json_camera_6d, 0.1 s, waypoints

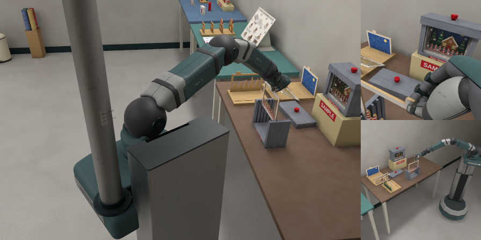R 445 -144 1487, -7 42 91, 98 -14 14, 0, tips 17 40 124, 22 53 124, 8 52 122. Base. Camera 974, 0 -84 -54
{"arm": {"position": [0.445, -0.144, 1.487], "rotation": [-0.188, -0.898, 0.399, 0.979, -0.141, 0.145], "gripper": 0.000, "thumb": [0.017, 0.040, 0.124], "index": [0.022, 0.053, 0.124], "middle": [0.008, 0.052, 0.122]}, "base": [0.000, 0.000, 0.000]}

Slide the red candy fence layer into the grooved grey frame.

{"arm": {"position": [0.444, -0.137, 1.491], "rotation": [-0.189, -0.893, 0.409, 0.978, -0.135, 0.157], "gripper": 0.000, "thumb": [0.018, 0.066, 0.112], "index": [0.020, 0.041, 0.118], "middle": [0.005, 0.041, 0.115]}, "base": [0.000, 0.000, 0.000]}
